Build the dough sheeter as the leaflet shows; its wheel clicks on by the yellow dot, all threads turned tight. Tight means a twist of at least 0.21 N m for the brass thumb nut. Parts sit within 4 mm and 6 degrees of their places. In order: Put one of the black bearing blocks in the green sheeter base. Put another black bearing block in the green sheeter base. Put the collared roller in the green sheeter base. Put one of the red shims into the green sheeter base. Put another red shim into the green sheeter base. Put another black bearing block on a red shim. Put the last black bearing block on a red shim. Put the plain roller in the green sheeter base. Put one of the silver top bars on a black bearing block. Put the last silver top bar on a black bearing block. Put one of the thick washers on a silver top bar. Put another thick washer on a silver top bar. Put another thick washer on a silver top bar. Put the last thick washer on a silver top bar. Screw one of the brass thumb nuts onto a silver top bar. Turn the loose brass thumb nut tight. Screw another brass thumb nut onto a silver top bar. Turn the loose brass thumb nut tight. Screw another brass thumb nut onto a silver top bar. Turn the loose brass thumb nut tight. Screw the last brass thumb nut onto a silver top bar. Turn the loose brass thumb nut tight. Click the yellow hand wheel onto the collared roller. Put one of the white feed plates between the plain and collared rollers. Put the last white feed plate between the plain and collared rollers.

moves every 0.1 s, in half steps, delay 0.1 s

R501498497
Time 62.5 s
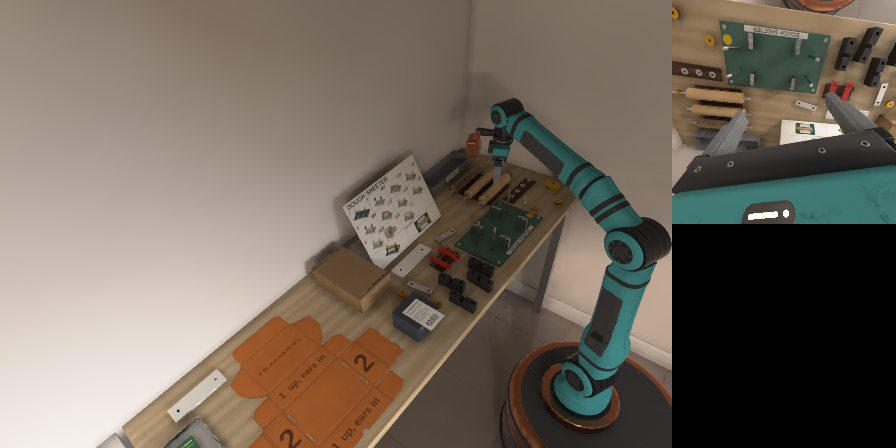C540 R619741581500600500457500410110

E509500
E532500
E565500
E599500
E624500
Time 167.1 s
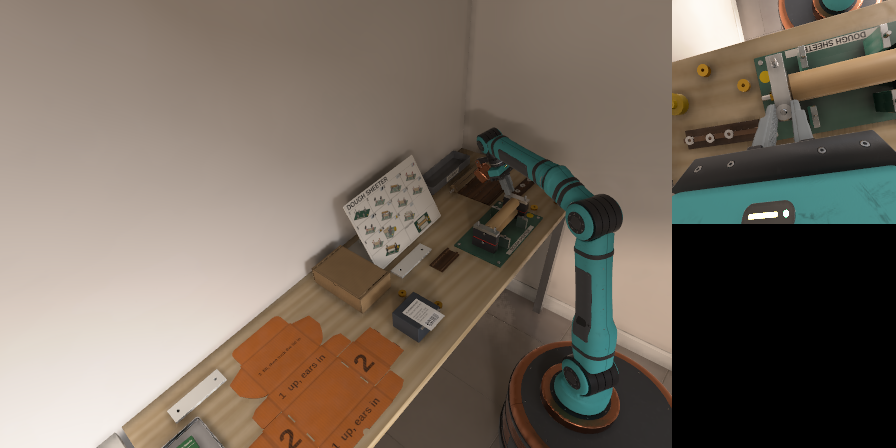C540 R644788610533588466429499430020

R500458497
R500470497
R503484497
hold
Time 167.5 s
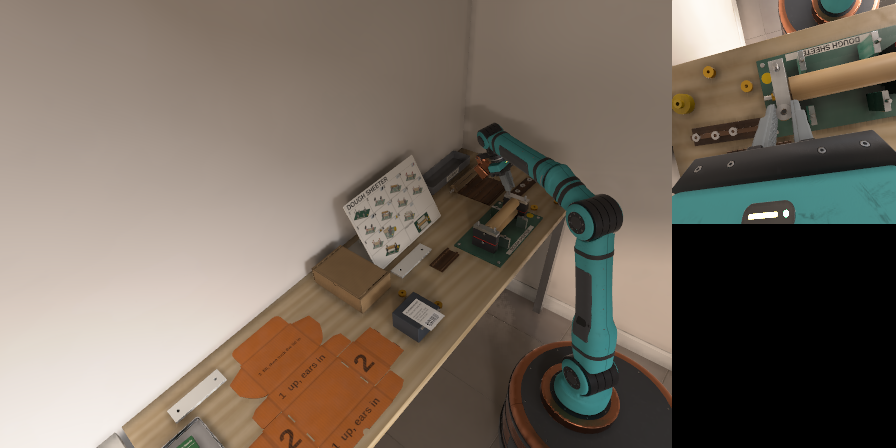C540 R643783610533588466429499429020

hold
hold
R500498497
R500502497
R500506497
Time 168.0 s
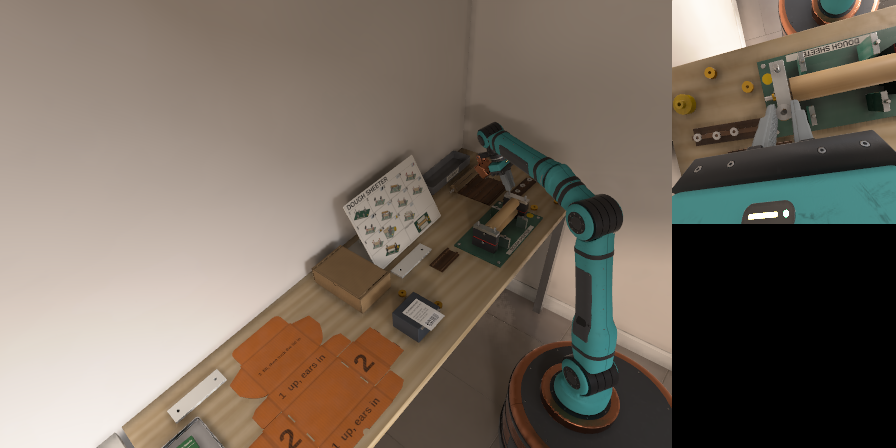C540 R643783610533588466429499430020

R501510496499500499500
R501512496
R503512497
R501512499
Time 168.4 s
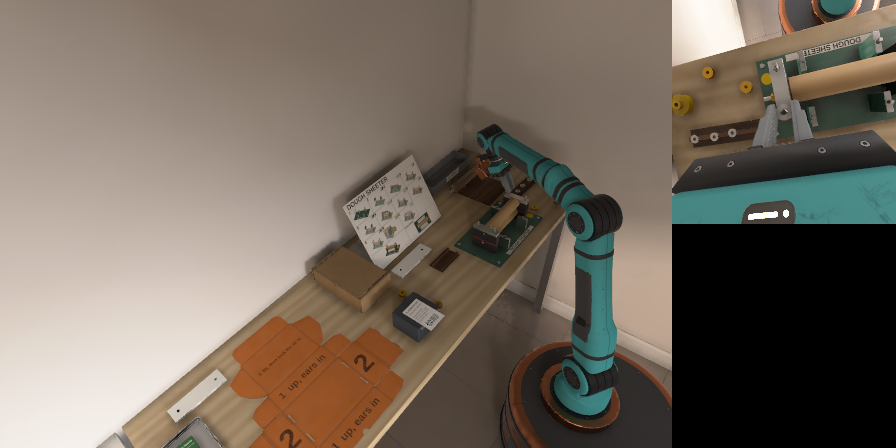C540 R643785610533588465429499430020

R501510499
R500506497
hold
hold
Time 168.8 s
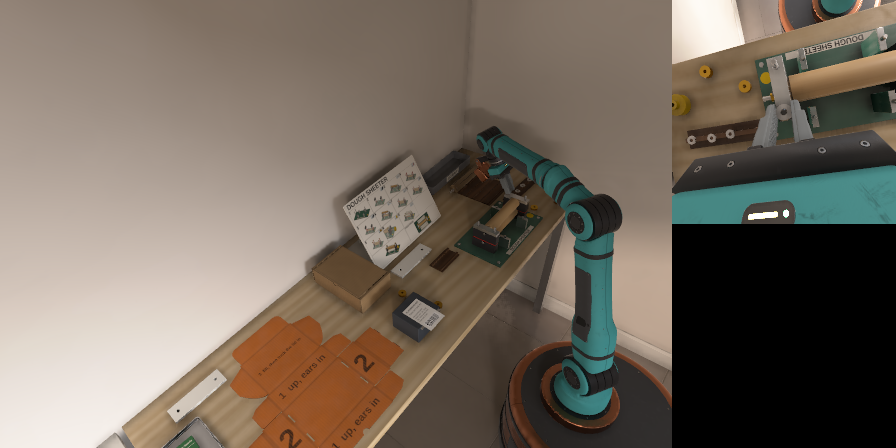C540 R644787610533588465429499430020

hold
R501508499
R501516499
hold
R501506496
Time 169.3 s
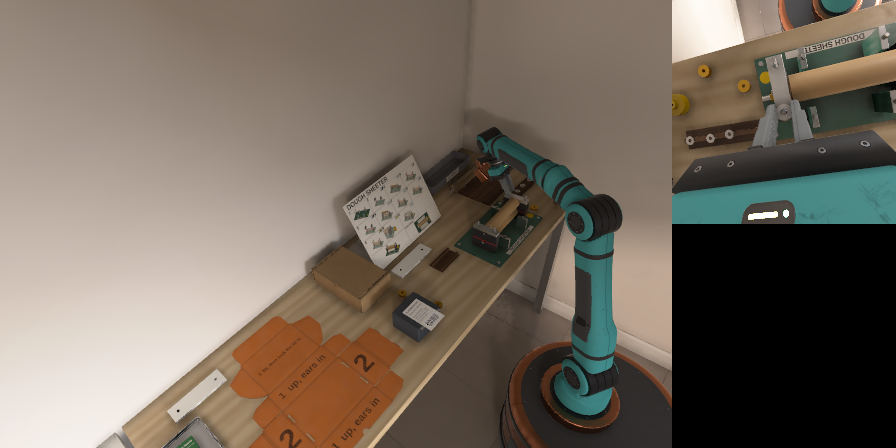C540 R644788610533588465429499430020

hold
hold
R501492496
R501478496
R501464496
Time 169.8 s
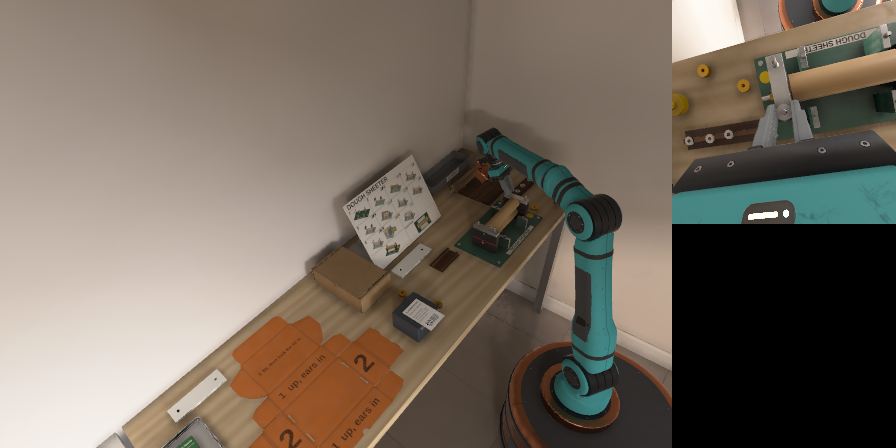C540 R644788610533587465429499430020

R500460497
R501470499
hold
hold
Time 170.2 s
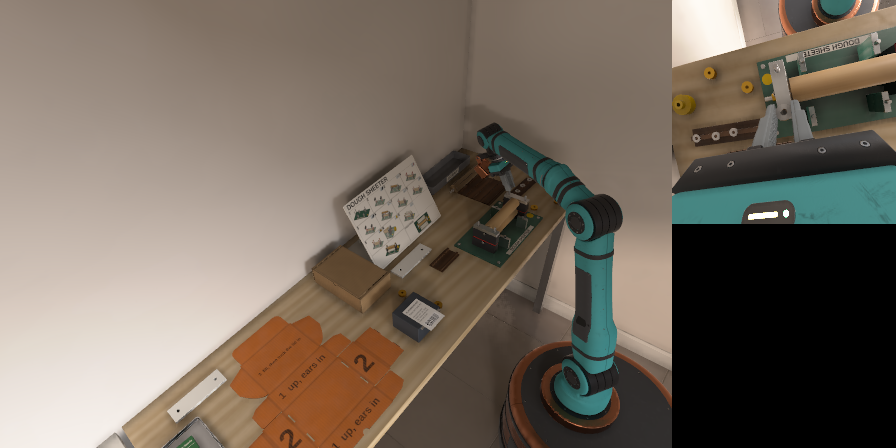C540 R644783610533588465429499430020

hold
R500498497
R500502497
R500506497499500499500
R500510497
R500512497
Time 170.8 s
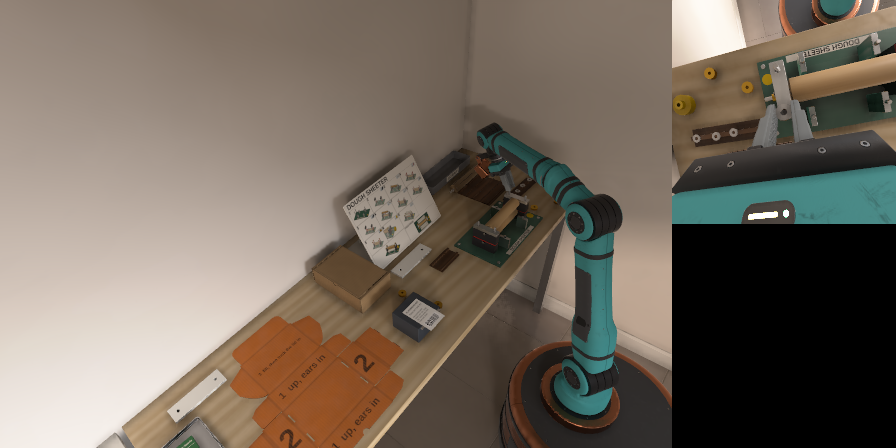C540 R644783610533587465429499430020

R501512496
R501510496
R501508496
R501504499
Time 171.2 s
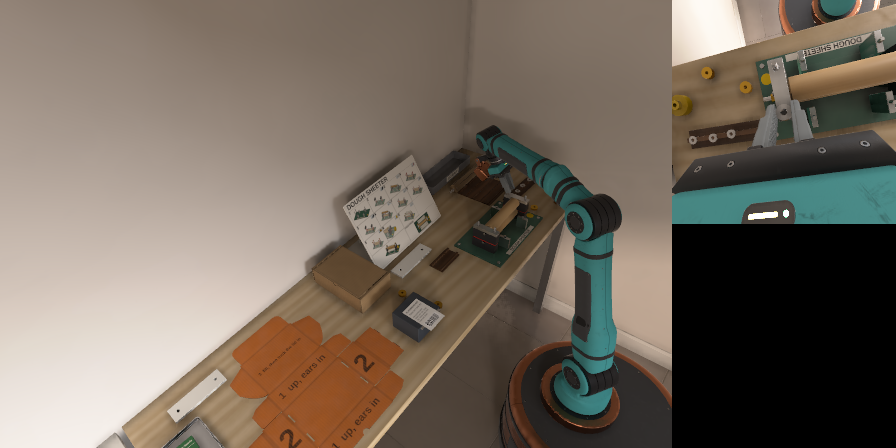C540 R644786610534587464429499430020

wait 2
R500498497
hold
R500500497
R500508497
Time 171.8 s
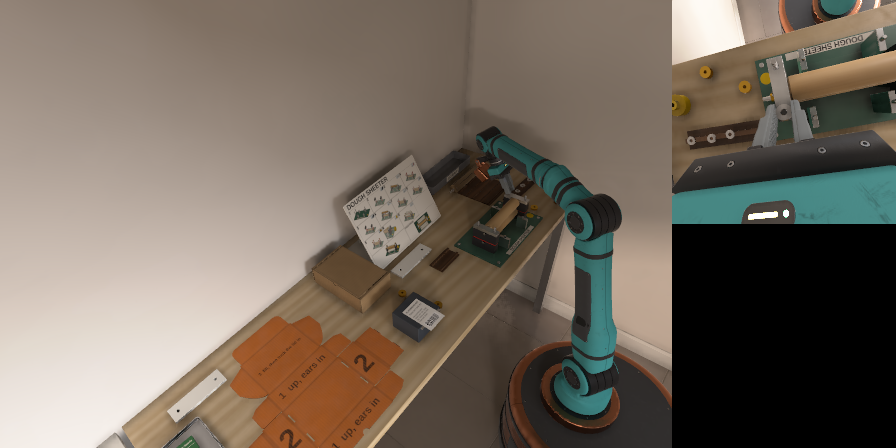C540 R643787610534587464429499430020

R503514497
hold
R500506497
hold
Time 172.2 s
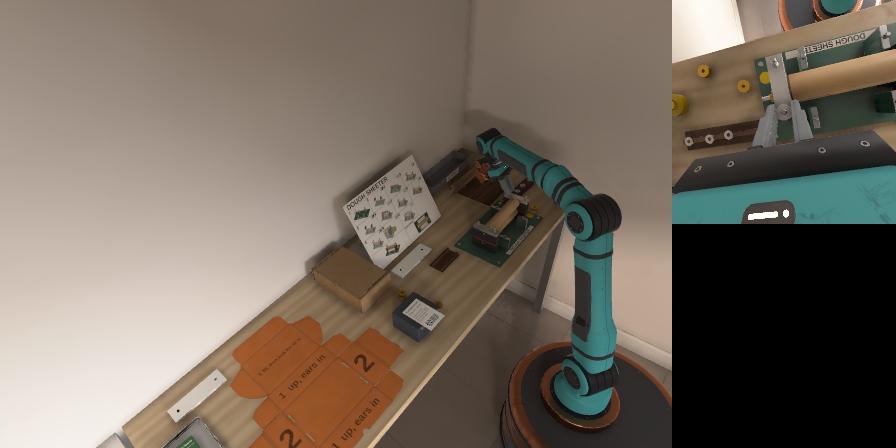C540 R644789610534587464429499430020

hold
R500498497
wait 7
R500498497500500500510
R500498497500500500508
hold
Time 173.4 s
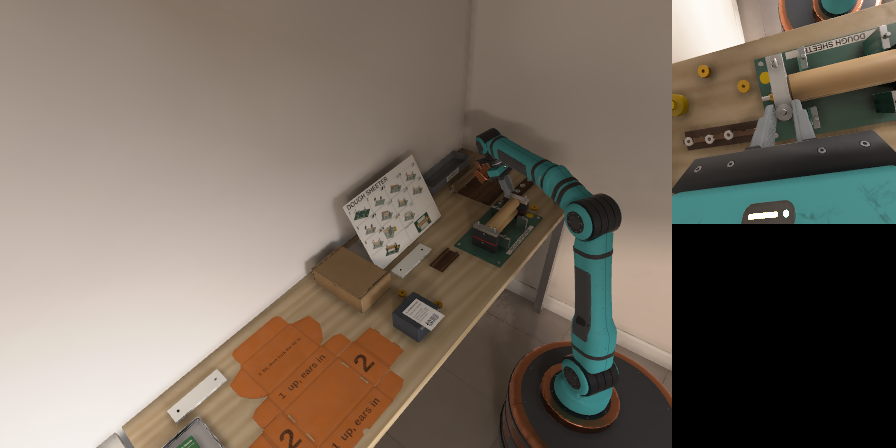C540 R643789610534587464429499430030

R503496497
hold
R497484506
R492470514
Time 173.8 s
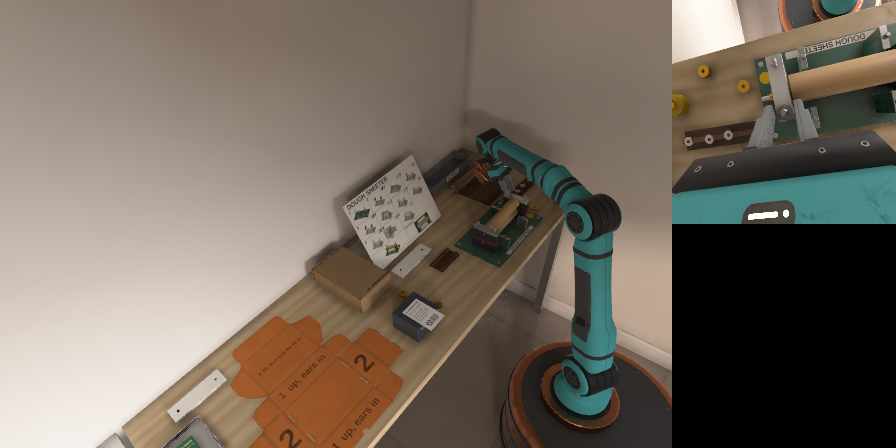C540 R644788610534587464429499430028

R500462540506500506500
R516464564511500511505
R545488585521500521500
R568516596531500528500
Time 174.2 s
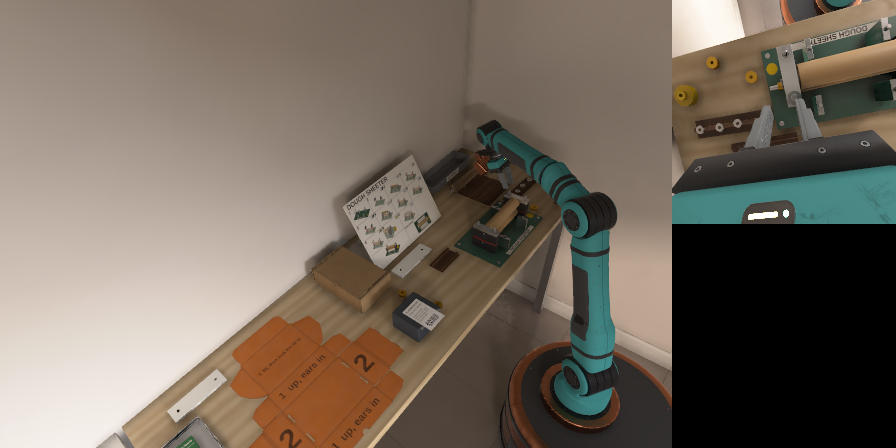C540 R644783618530590468429499429033

R584546597537500534500
R587566592540500537500
R577586579537500534500
R562598565533500530500
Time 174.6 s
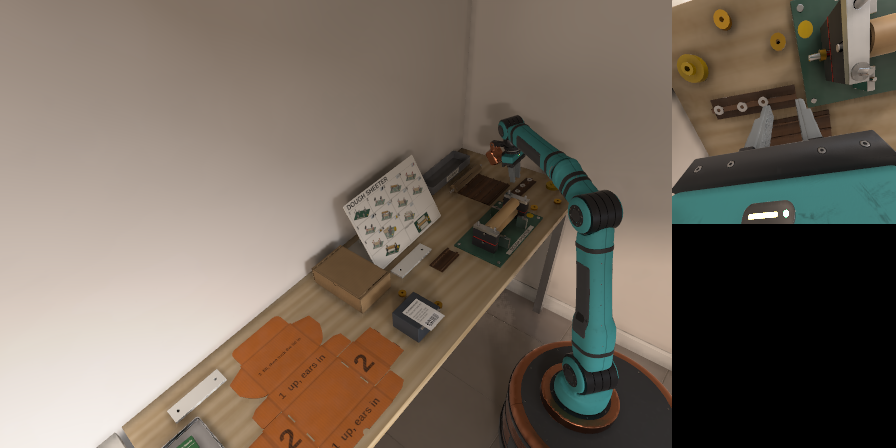C540 R658791635511599487429499429033

R542594542523500520500
R523578523
R510550507506500503500
hold
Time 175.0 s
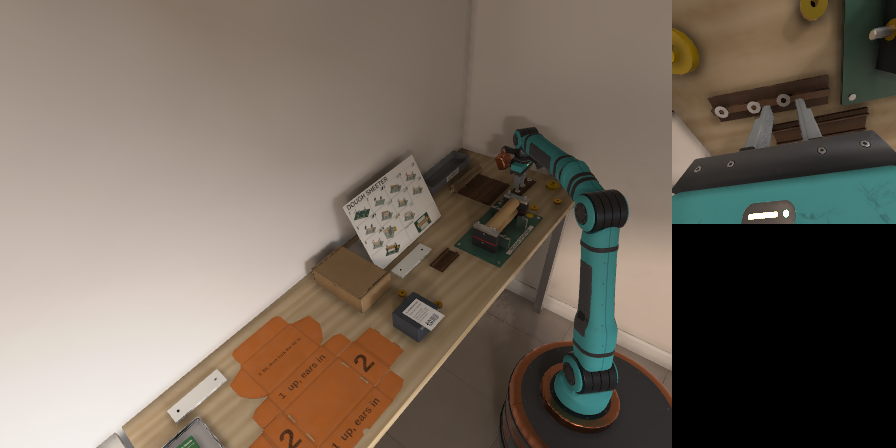C540 R665807643500600499429499429033

hold
hold
hold
R500508497
R500518497
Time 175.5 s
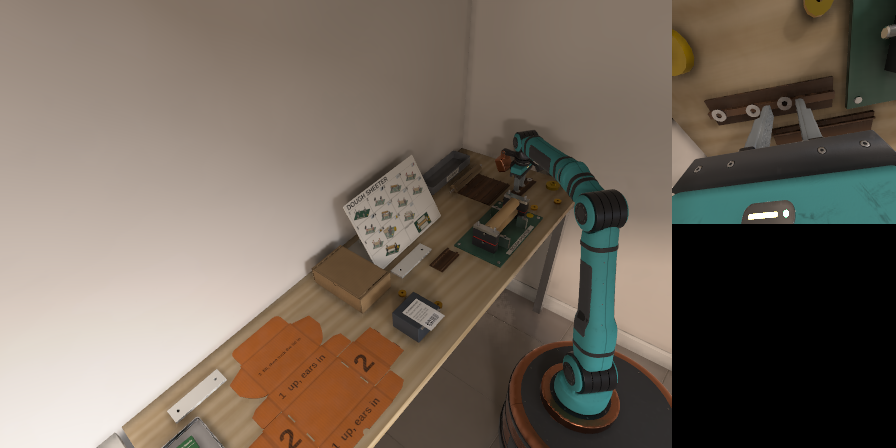C540 R665809643500600500429500429033

R500522497
R500518497
R500510497
hold
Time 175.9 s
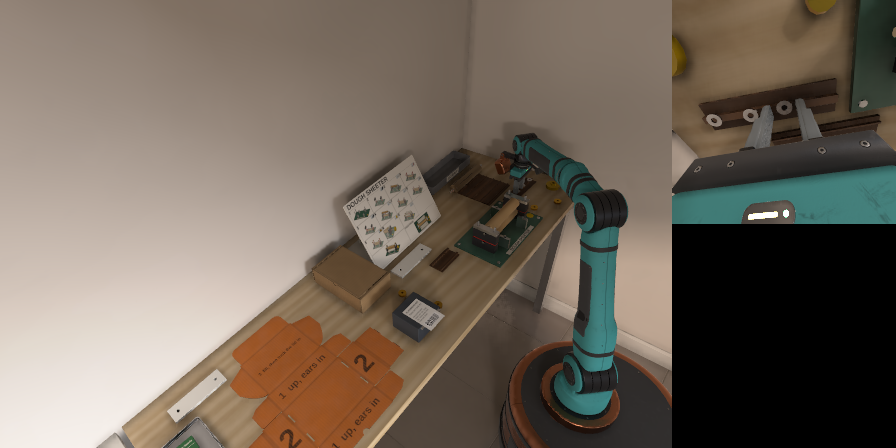C540 R665813643500600500429500429033

hold
R500496497500500500484
hold
hold
